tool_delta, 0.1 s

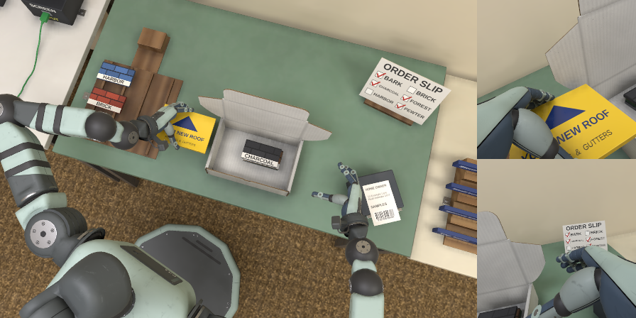R 214 990 181, -61 53 59, 70 1 72, 81, tips 13 -10 103, 18 89 104, 3 90 105, -11 90 102. L -164 1068 346, 48 87 -14, -28 0 -96, 81, tips 13 19 99, 18 -95 102, 3 -94 103, -11 -96 98. Base. Camera 1190, -1 97 23, 100 1 0

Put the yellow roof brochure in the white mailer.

R500500499500500500500 L547504529500500500500t499488504i500509503m501506501r500502501 B500500500
